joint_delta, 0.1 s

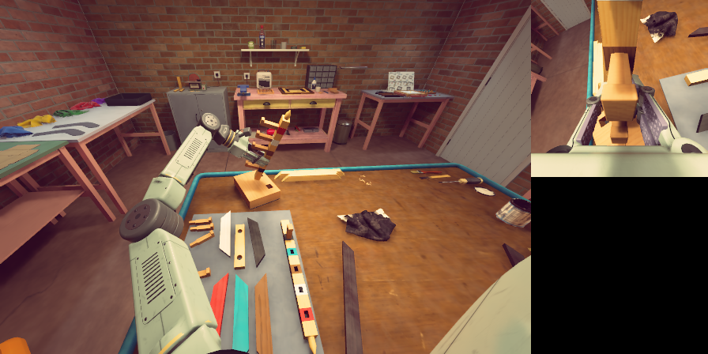R joints -14 89 68 59 56 82 83, 802 -341 215, -24 -76 -60, -81 50 -31, 31. Torso joints 613. Base. Head -29 36. Camera 233 -42 579, 71 -39 -58, -48 -88 0

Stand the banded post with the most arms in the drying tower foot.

R524496490436485476461469 E500500
